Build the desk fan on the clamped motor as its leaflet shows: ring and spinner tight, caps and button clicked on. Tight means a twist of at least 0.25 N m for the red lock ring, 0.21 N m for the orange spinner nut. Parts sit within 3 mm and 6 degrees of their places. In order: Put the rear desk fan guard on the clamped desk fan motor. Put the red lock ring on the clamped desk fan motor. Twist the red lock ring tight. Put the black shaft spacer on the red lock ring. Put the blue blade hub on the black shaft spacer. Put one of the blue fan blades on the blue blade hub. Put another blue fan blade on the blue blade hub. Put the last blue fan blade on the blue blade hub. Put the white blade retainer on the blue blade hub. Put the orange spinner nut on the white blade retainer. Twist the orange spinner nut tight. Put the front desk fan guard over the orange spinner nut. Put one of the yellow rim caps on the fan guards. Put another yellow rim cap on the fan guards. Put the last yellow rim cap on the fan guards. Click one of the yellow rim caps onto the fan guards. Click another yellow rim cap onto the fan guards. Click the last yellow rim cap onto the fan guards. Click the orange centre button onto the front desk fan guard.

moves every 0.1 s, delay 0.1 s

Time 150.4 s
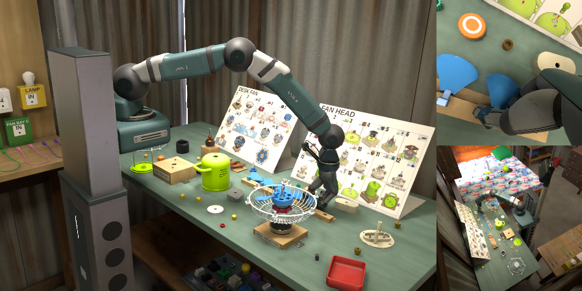C519 R573647523443580480575560526000t551535620i520543616m505540564e514532534

hold
Rt496498501
hold
Rt496500501
Rt496502501
Rt496502501
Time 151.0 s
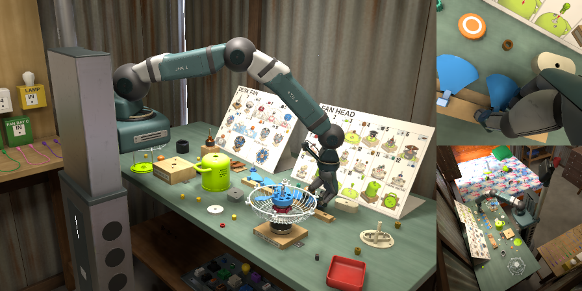C519 R573647523443580480575560526000t547534622i520543616m505540564e514532534

Rt496502501
Rt496501501
Rt496502501
hold
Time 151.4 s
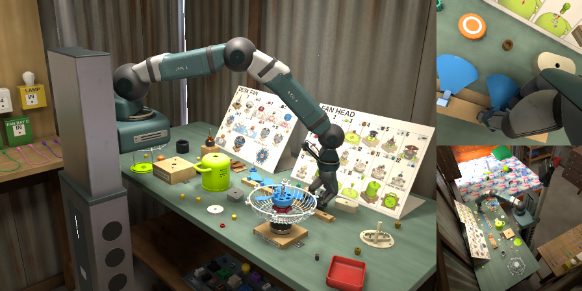C519 R573647523443580480575560526000t543535623i520543616m505540564e514532534

Rt496502500
Rt496501500
Rt496500501
Rt497501500
